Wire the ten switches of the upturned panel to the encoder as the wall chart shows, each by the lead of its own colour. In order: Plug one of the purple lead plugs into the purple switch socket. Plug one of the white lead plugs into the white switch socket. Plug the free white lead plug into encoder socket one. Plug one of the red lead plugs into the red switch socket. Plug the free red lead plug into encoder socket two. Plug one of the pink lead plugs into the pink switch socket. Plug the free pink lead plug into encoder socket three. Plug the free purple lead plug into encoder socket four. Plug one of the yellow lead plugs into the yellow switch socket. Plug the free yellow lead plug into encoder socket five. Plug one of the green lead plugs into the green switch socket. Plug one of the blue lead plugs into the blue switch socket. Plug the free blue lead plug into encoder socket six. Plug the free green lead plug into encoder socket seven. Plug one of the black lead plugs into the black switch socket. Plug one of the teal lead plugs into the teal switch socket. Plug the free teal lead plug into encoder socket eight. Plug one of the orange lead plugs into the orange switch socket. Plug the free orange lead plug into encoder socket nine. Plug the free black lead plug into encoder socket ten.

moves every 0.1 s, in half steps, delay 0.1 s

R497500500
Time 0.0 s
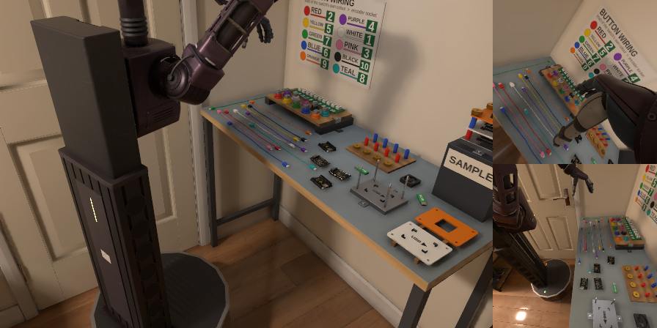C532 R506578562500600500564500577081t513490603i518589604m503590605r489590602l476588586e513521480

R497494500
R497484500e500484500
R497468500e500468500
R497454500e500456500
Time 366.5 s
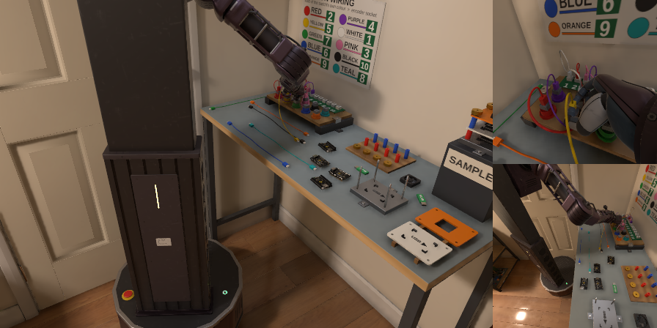C532 R543642616465573558584496555003t517528590i516549592m505538553r491537547l482535543e533581519

R498510503
R496510502498498499500
hold
hold
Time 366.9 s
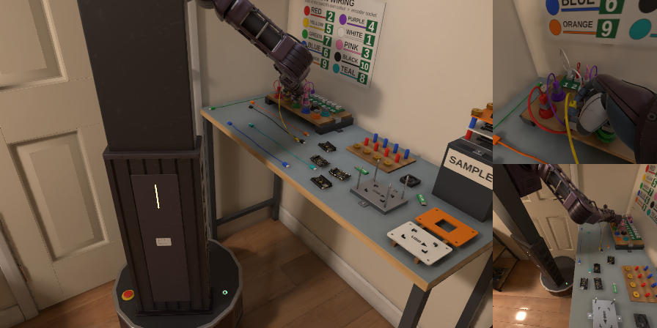C532 R543642616466575556583497555003t517528590i516549592m505538553r491537547l482535543e534580520

R499510502500500503500
hold
R498510503496496499500
R497510505487492494500
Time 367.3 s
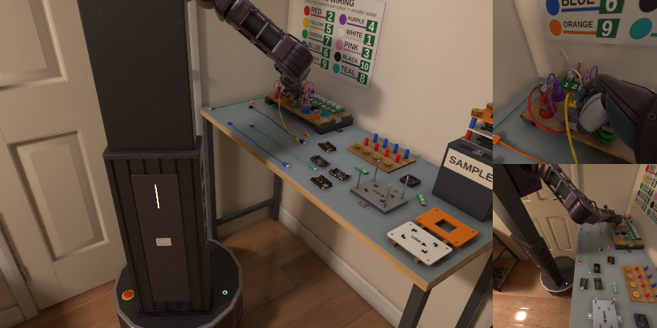C532 R543642616465575556583497556003t517528590i516549592m505538553r491537547l482535543e534580520

R497510505486490492500
R497512505489492495500
R499510502503496502500
R498512499515502510500
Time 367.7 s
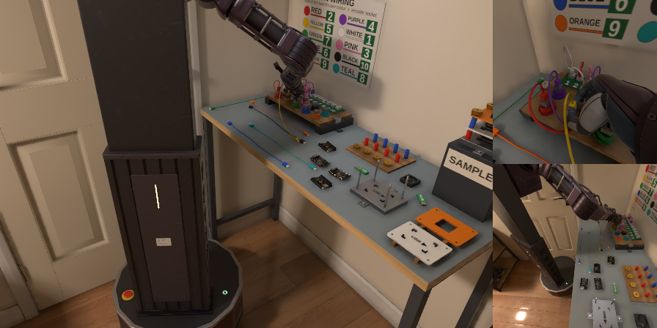C532 R543643617465580549580498560003t517528590i516549592m505538553r491537547l482535543e538575523

R498512499518510513500
R498510499513514509500
R497508500503510502500
R496508502494502498500
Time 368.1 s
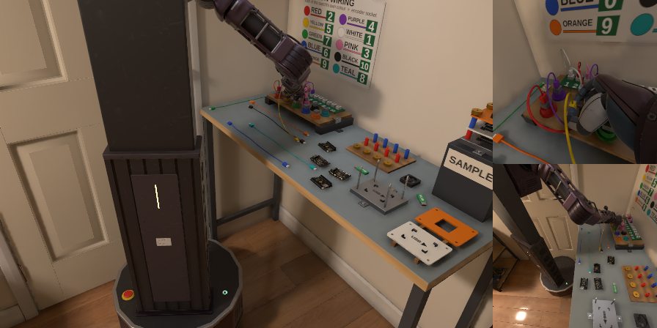C532 R543643616462572558583498556003t516528591i516549592m505538553r491537547l482535543e533581519

R498508503492498497500i505476480
hold
hold
R498508503500502500500
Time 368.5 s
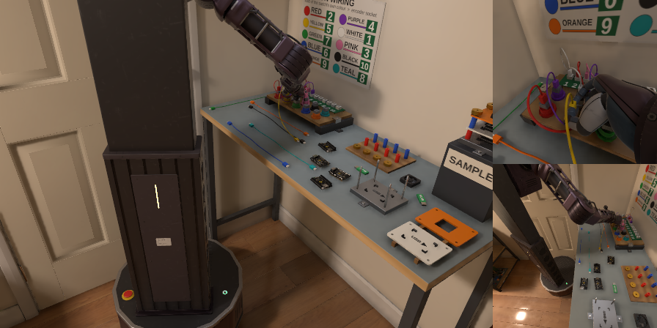C532 R543643616464574557583498556003t516528591i516549592m505538553r491537547l482535543e534580520

R496510502
R496510502498502499500
R498512503497502498500
hold
